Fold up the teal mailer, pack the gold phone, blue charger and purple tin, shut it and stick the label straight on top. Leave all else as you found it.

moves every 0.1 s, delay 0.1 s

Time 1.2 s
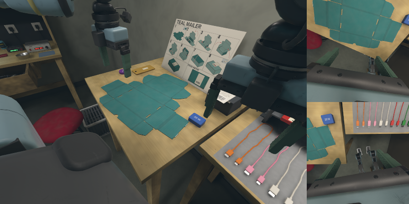C540 R541551288500600500573500432110e588509228 L470550350500600500573499432110e401501317 E543540

hold
R500498500 L500498500
R500492500e501502503 L500492500e499493499
R500484500e501499504 L500484500e499485499
R500478500e499492503 L500477500e499478498
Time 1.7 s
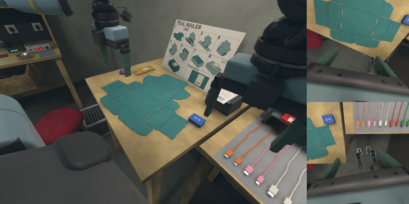C540 R542551289500600500573500432110e588512229 L470549351501600500573499432110e401502317 E543540

R500474499501500499500e497487502 L500473499501500500500e500475496
R499474499e497485501 L500474499e500476496
R499477499e497485500 L499478500500500499500e500478497
R500479500e496484500 L499480500e500478498
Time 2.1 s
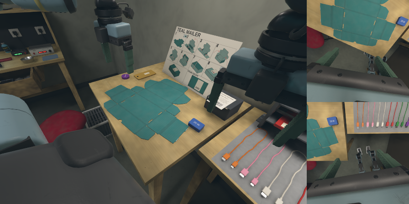C540 R543549291501600501573500432110e589516232 L472548352501600501573500431110e403501318 E543540

R500480501e496483499 L500480500e500477498
R500479500e496481498 L501478500e501475498
R500479499e496481498 L500478500e501474497
R500480500e495481497 L500479500e500475497
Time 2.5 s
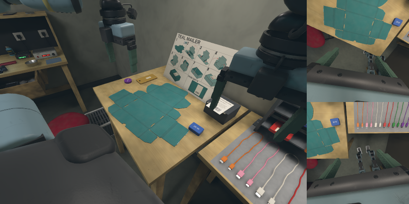C540 R546550293501600501573500432110e590519234 L475548355502600500573499432110e406501320 E543540

R500481500e495482497 L500481500e501475497
R500482500e495483497 L500483500e502475497
R501488501e495486496 L501488500500500501500e502477499
R501496501499500501500e496494498 L501496501e503484501
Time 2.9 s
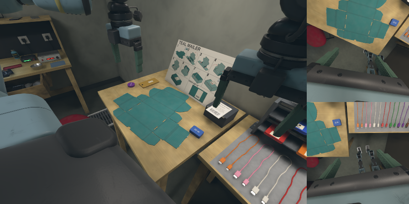C540 R550552298501600501573500432110e592522237 L479551360501600500573499432110e411501322 E543540

R501502501 L501502502499500501500
hold
hold
hold
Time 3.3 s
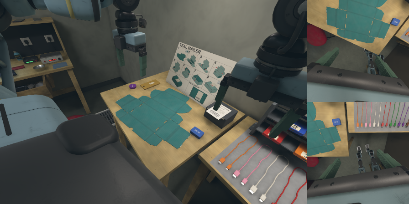C540 R552557300500600499573500432110e593524238 L481555362500600499573500432110e414500325 E543540

hold
R500499500
B500502500
B500505499
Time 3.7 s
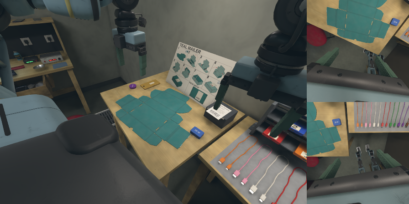C540 R552556300500600500573500432110e593524239 L481555362500600499573500432110e414500325 E543540

B500508498
B500510498
B500512497
B499514497
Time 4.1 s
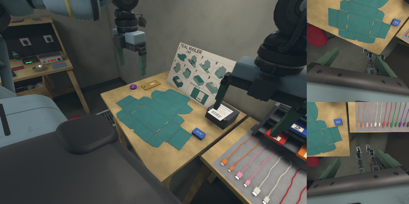C540 R552556300500600500573500432110e594524238 L481555362500600499573500432110e414500324 E543540

B499517496
B500519496
B500521496
B499523495
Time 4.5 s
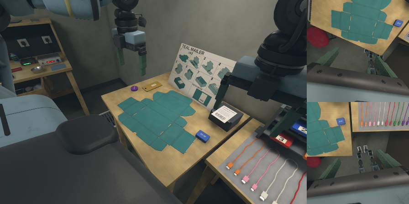C540 R552556300500600500573500432110e594524238 L481555362500600499573500432110e414500324 E543540

B499525494
B500527494
B500529494
B499530493
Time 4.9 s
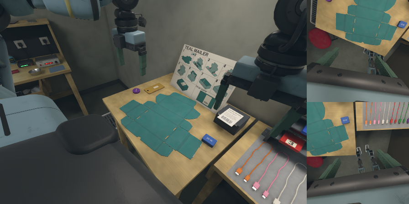C540 R552556300500600500573500432110e594524238 L481555362500600499573500432110e414500324 E543540

B499532493
B499533493
B500535493
B500536492
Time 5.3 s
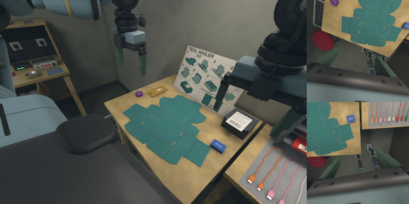C540 R552556300500600500573500432110e594524238 L481555362500600499573500432110e415500323 E543540

B499537492
B499538492
B499538492
B499539491
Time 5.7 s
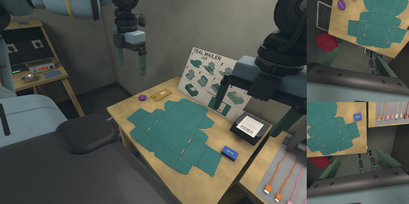C540 R552556300500600500573500432110e595524238 L481555362500600499573500432110e415500323 E543540

B499539491
B500540491
B500540491
B499540491
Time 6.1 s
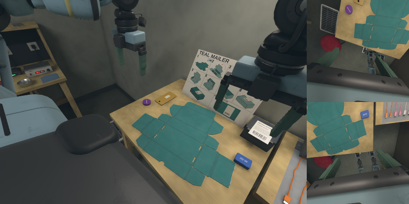C540 R552556300500600500573500432110e595524238 L481555362500600499573500432110e415500323 E543540

B499540492
B499539492
B499539492
B500538491
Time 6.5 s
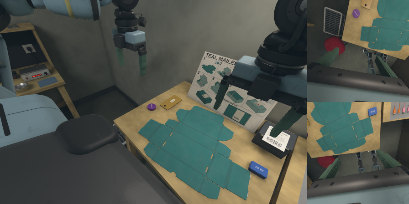C540 R552556300500600500573500432110e595524238 L481555362500600499573499432110e415500323 E543540

B500537492
B499536492
B499536492
B499535492
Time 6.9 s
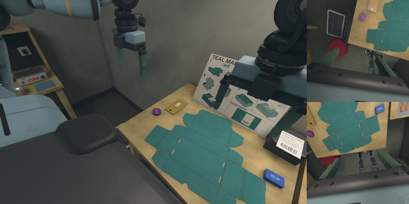C540 R552556300500600500573500432110e594524238 L481555362500600499573500432110e414500323 E543540

B499533493
B500531493
B500530494
B499528494
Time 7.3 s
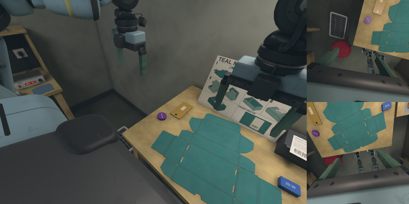C540 R552556300500600500573500432110e594524238 L481555362500600499573499432110e415500323 E543540

B499526494
B500524495
B500523495
B499521495
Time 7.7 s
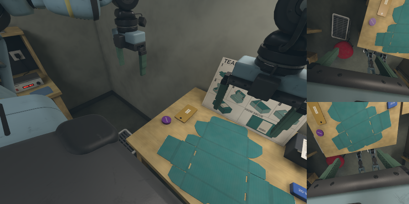C540 R552556300500600500573500432110e594524238 L481555362500600499573499432110e414500324 E543540

B499518496
B500515497
B500513497
B500511497
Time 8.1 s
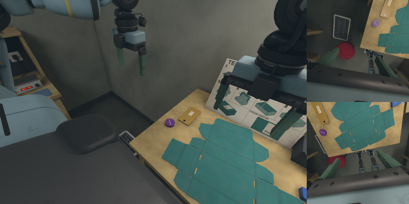C540 R552556300500600500573500432110e594524238 L481555362500600499573499432110e414500324 E543540

B500509498
B500507499
B500504500
hold
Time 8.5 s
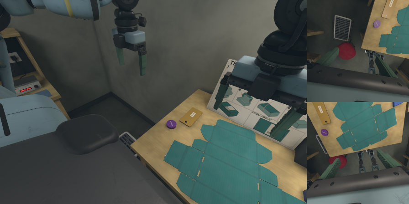C540 R552556300500600500573500432110e593524238 L481555362500600499573499432110e414500324 E543540

hold
hold
hold
hold
